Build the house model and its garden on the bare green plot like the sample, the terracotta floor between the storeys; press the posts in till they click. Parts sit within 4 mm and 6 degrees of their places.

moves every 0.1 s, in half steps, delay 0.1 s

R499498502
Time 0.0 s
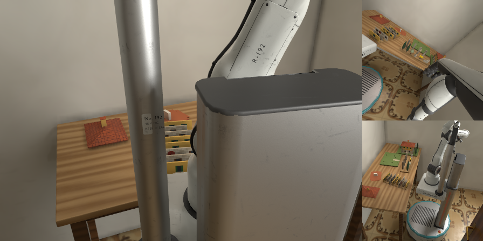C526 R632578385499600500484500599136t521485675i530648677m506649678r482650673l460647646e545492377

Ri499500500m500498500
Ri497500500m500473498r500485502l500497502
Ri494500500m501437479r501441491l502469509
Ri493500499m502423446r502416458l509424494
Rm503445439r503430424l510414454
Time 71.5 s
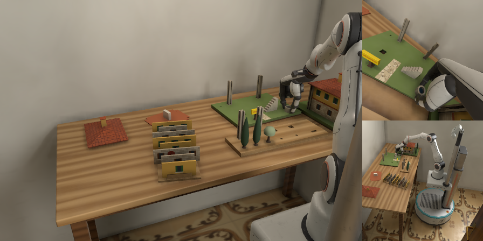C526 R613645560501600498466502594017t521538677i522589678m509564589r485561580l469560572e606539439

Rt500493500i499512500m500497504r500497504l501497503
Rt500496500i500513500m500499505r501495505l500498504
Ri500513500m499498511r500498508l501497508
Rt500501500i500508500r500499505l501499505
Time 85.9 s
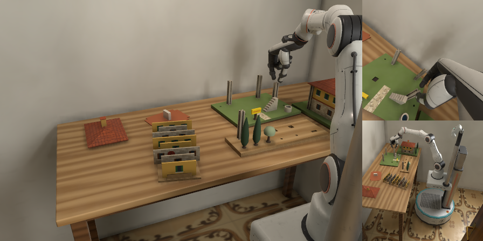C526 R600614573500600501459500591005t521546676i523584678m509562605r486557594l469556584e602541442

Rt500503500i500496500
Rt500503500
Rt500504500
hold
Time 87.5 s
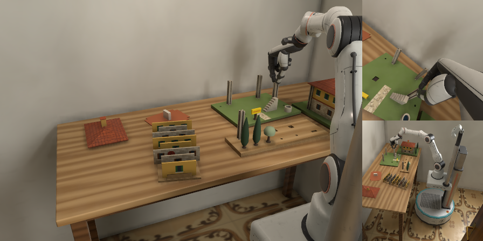C526 R600616573500600500459500591000t521555676i523579678m509562605r486557594l470556585e603542443

R500530497t500498501
Rt500497501i500499500
Rt500496501
hold
Rt500496502
R498522499t500495502
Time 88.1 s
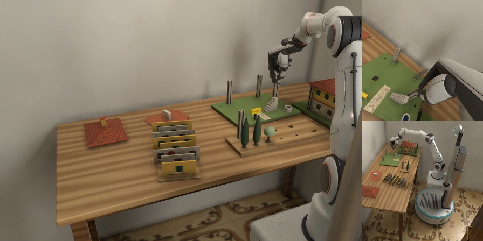C526 R600617573500600501460499591000t521556676i523579678m509562605r486557594l470556585e603542443

R498504499
R500490497
R501480498
R501476498
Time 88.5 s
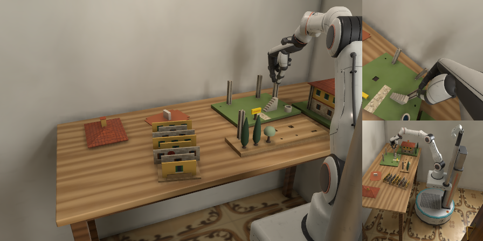C526 R600616573500600500459500591000t521553677i523579678m509562605r486557594l470556585e603542443

R500482497t500501499
R500490497t500502499
Rt500502499
R500496497
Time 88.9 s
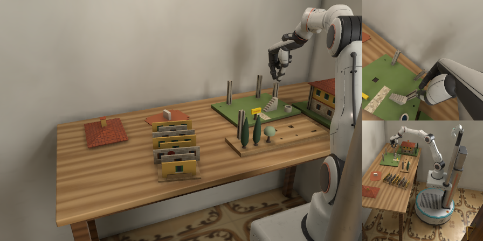C526 R600613573500600500459500591000t521553677i523579678m509562605r486557594l470556585e603542443

Rt500501500
hold
R495496490t500495500i499506500
R483494474t500489500i499511500
R467490455500502500500t500485500i498516500
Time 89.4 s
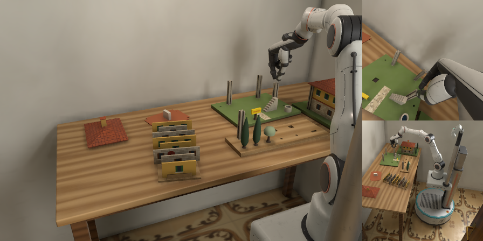C526 R600612572500600500459500591000t521553677i523579678m509562605r486557594l470556585e602541442

R453488435t500488500i499513500
R442484423500502500500
R439484418t500497500
R439486415498502499500
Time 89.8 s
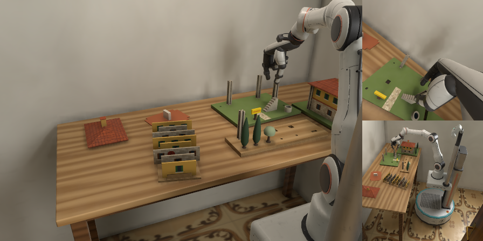C526 R590610560499600500461499592019t521538677i522595678m509562606r486557594l470556585e598533429

R439488415
R438488416499502502500
R441490416
R439490415497502500500
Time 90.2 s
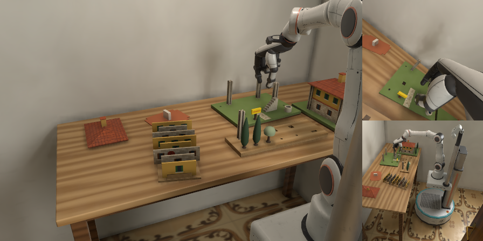C526 R577607542500600501463499593020t521537677i522596678m509562606r486557594l470556585e594527410

R438492416
R438496416497502500500
R441498416
R442502420
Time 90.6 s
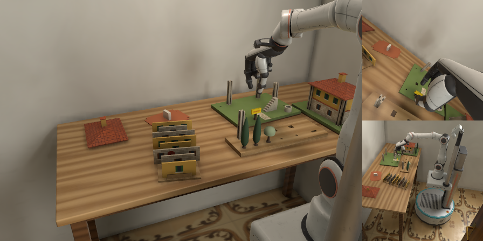C526 R563606523500600501464499593020t521537677i522596678m509562606r486557594l470556585e594525392

R445510426497502500500
R452516437
R466520454
R478522470
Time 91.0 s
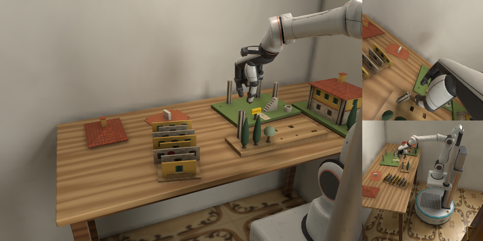C526 R551608507500600501466499594020t521537677i522596678m509562606r486557594l470556585e598526380

R490520484
R497512495499500502500
R500508497
hold
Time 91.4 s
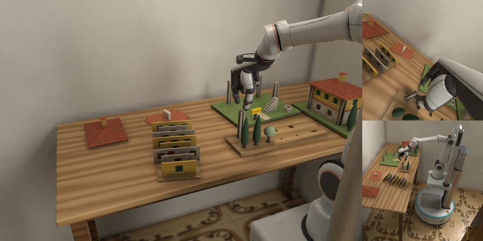C526 R548612502500600500466500594020t521537677i522596678m509562606r486557594l470556585e599527378

hold
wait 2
R502500501
hold
R502500501
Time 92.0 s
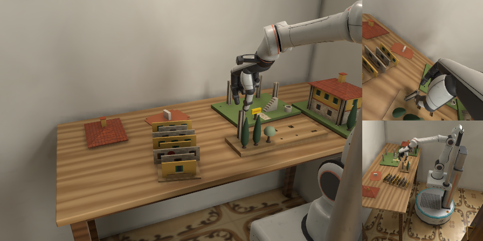C526 R548613502500600500466500594020t521537677i522596678m509562606r486557594l470556585e599527378

R503500500
hold
hold
R503512500
R504524498
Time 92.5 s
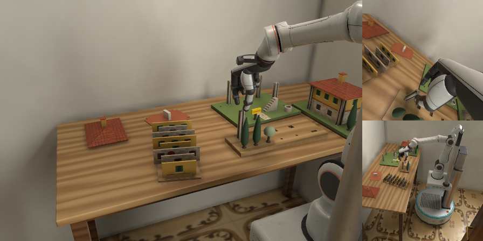C526 R548613503500600500466500594020t521537677i522596678m509562606r486557594l470556585e599527378

R501528498
R501528498
R500522500
R501516498
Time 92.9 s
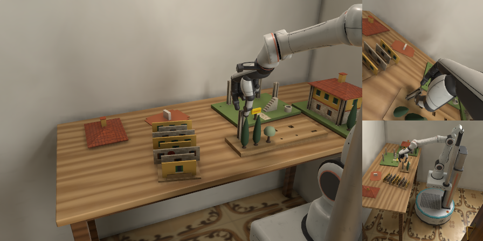C526 R549619502500600500466500594020t521537677i522596678m509562606r486557594l470556585e599526379

hold
hold
hold
Rt500506500i500495500
hold
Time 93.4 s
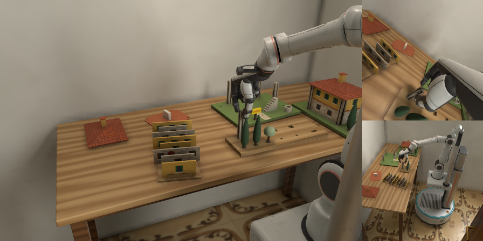C526 R549621502500600500466500594020t521537677i522596678m509562606r486557594l470556585e598526380

Rt500506500i500495500
Rt500505500i500495500
Rt500504500i500495500
Rt500504500i500494500
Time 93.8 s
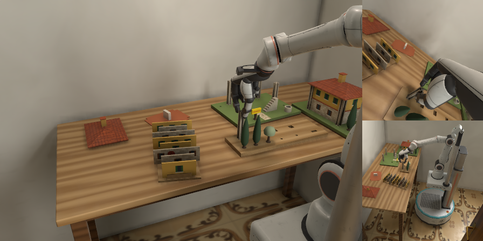C526 R549621502500600500466500594011t521544677i522590678m509562605r486557594l470556585e598526380

Rt500504500i500494500
Rt500505500i501494500
Rt500500499i500498500
Rt500504498i501496498m500500499r500500499l500500499
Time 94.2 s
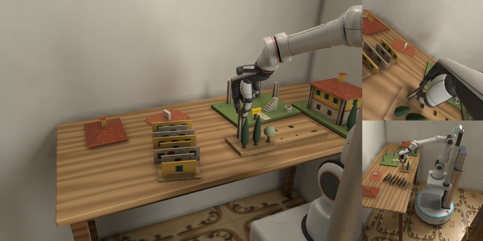C526 R549621502500600500466500594004t521548677i522584679m509562605r486557594l470556585e598526380

Rt500508497i501492497m500500495r500500496l500500496
Rt501508498l501500496
R502492501i501494498m500500495r500500496l501501496
R502482501m500500495r500500496l501501496
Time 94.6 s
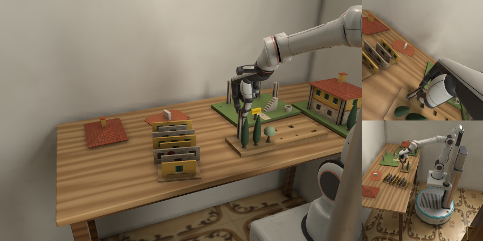C526 R549621502500600500466500594003t521548676i522583678m509562601r486557591l470556582e598526380

R500468500r500500496
R502456501m500500496r500501496l500501497
R504444517m500500496r500501496l500501497
R510434543500498500500
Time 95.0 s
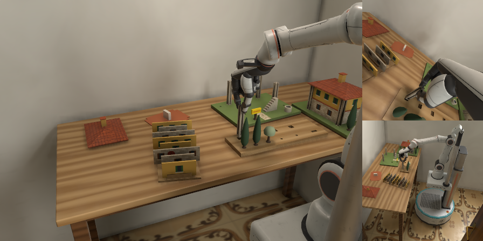C526 R549615503500600500466500594003t521548676i523583678m509562596r486557586l470557578e599527378

R517442568m500500496r499501496l500501497
R521462588500498500500m500500496l500501497
R527480600500496500500
R527492603500496500500m500502498r500502498
